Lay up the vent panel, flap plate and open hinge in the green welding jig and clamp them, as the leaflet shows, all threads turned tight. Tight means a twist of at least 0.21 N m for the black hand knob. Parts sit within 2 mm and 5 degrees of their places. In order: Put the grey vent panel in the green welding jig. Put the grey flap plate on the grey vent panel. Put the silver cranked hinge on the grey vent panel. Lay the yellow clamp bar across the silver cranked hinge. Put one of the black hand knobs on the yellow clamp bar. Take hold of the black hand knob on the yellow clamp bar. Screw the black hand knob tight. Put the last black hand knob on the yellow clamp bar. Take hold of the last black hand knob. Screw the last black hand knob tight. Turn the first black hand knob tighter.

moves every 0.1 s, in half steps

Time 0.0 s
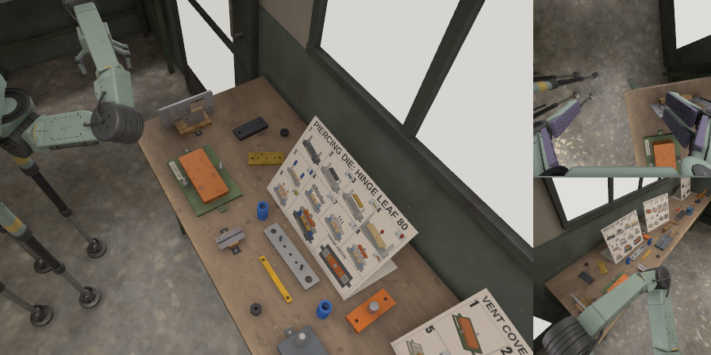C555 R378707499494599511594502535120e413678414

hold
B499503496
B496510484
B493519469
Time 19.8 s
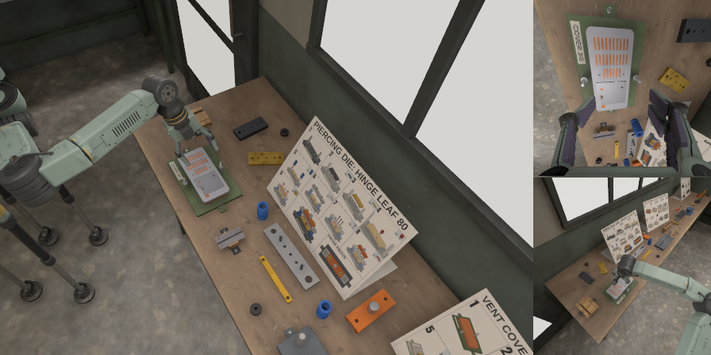C555 R453730436532595495581475553082e372682375

R492458517507496487500
R497480509504498496500
hold
R500500500
hold
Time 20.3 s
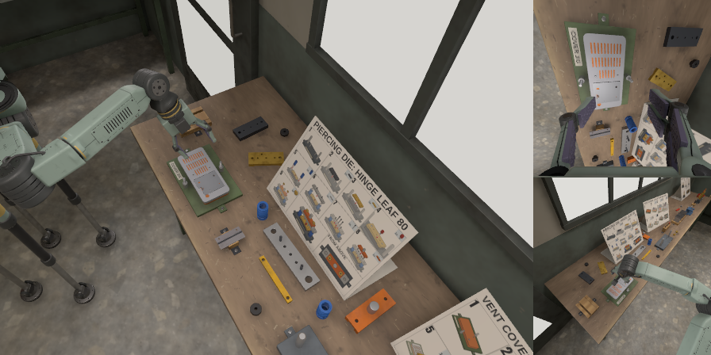C555 R453726437536593498579471554082e369681374

B501499500
B508498494
B521495483
B535492471
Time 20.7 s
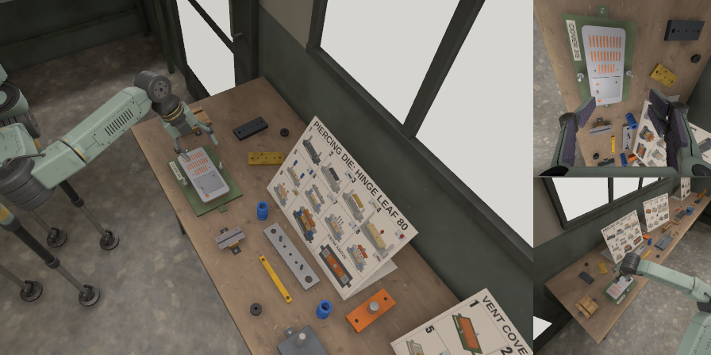C555 R456725432536593497580471552082e372681370

B546488462
B553486456
B557485453
B554486456
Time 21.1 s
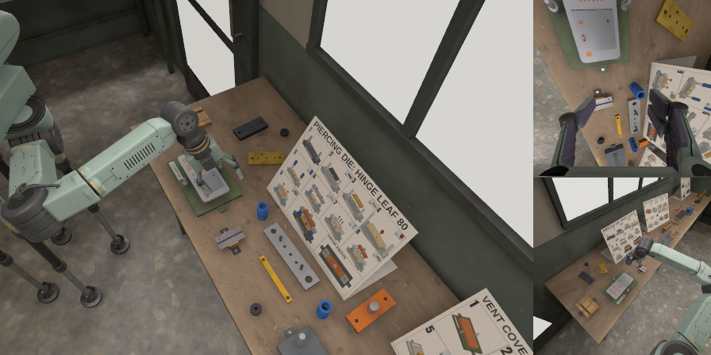C555 R476726401535593493586471541082e384681351

B549488460
B539490467
B525494478
B511497490
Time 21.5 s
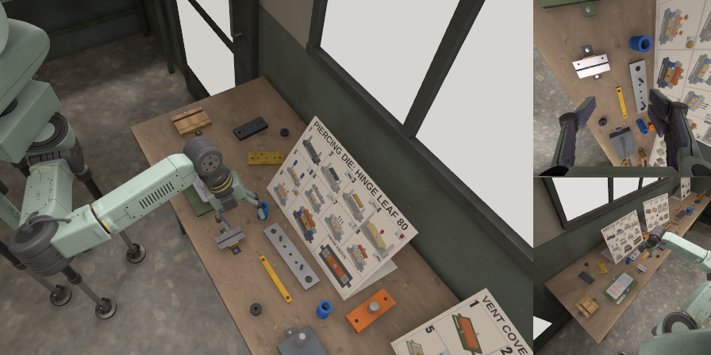C555 R489726375534594490590471532082e392681335

hold
hold
hold
hold
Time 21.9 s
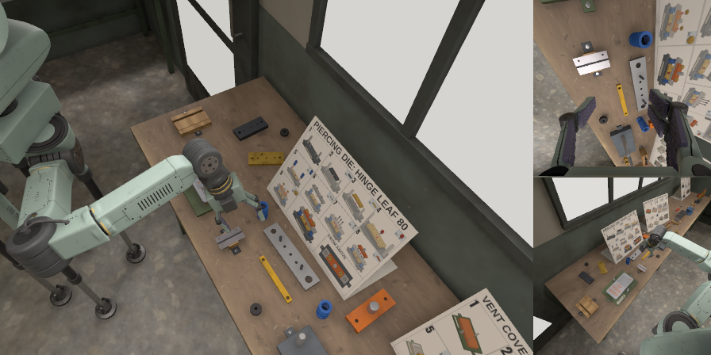C555 R488726375534593489590471532082e391681334

hold
hold
R490516504502496507510
R479536510502490516500
R468554516503484525500
